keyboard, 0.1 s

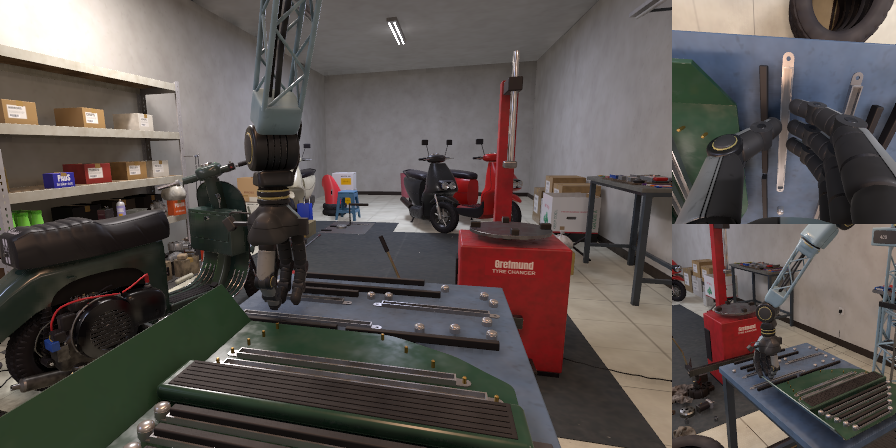R -117 273 735, -1 100 0, 27 0 96, 6, tips 0 -15 176, 30 15 178, 0 15 178, -30 15 178. Camera 1142, 0 18 98, 100 2 0

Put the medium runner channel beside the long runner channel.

> d2 f4 w1
